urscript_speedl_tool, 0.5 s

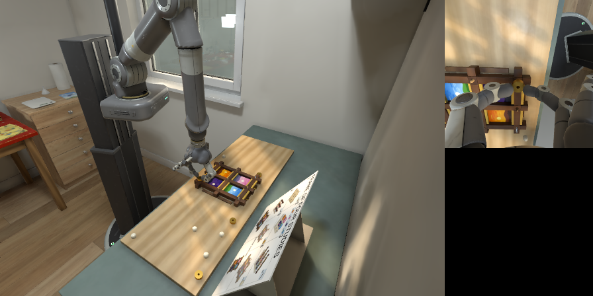R -95 659 789, 0 100 0, -83 0 56, 17, tips 0 -23 158, 30 125 156, 0 18 160, -30 126 156. Base. Camera 729, 0 54 84, 100 -1 0

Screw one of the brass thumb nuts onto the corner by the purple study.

speedl(in_tool([0.001, 0.000, 0.006, 0.00, 0.00, 0.00]), a=5)
rq_move(251)
set_thumb([0.000, 0.000, 0.000])
set_index([0.000, 0.000, 0.000])
set_middle([0.000, 0.000, 0.000])
set_ring([0.000, 0.000, 0.000])
set_base([0.000, 0.000, 0.000])
